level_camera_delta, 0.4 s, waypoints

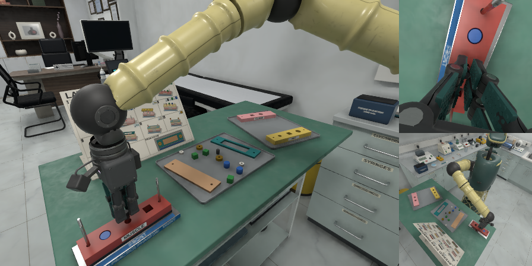R -172 347 333, 0 100 1, -69 -1 73, 8. Camera 431, -1 44 90, 100 2 0

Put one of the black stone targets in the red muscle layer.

R500506501500500500492
